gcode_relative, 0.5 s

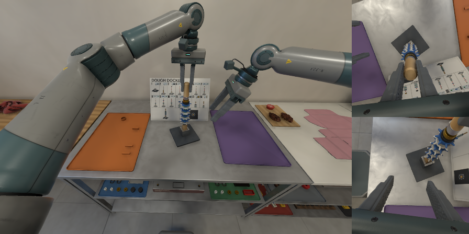R 571 -158 258, 6 42 -91, 99 -12 0, 74. L 660 -37 330, 0 -1 -100, 14 99 -1, 26. Base. Head 1 40. Camera 142 0 588, 77 2 -64, 2 -100 0

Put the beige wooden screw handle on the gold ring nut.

T2 G91 G1 X0.0 Y0.4 Z-0.1 A0.3 B0.0 C-13.8 S17.7
